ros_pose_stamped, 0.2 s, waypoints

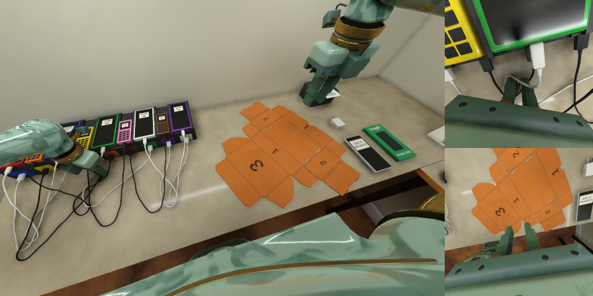R 408 -327 1032, 0 0 -100, 0 -100 0, 25. L 515 337 778, 1 -1 -100, -45 -89 1, 14. Base. Camera 174 -20 1268, 54 -16 -83, -28 -96 0
right_pose: {position: {x: 0.4077, y: -0.3266, z: 1.0321}, orientation: {x: 1.000, y: 0.000, z: -0.002, w: 0.000}}
right_gripper: {position: 0.0248}
left_pose: {position: {x: 0.5150, y: 0.3373, z: 0.7777}, orientation: {x: 0.973, y: -0.231, z: 0.004, w: 0.004}}
left_gripper: {position: 0.0138}
base: {forward: 0.0000, left: 0.0000, turn_left: 0.000}

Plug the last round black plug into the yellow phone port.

right_pose: {position: {x: 0.4075, y: -0.3266, z: 1.0322}, orientation: {x: 1.000, y: 0.000, z: -0.002, w: 0.000}}
left_pose: {position: {x: 0.5100, y: 0.3399, z: 0.7742}, orientation: {x: 0.973, y: -0.231, z: 0.004, w: 0.003}}
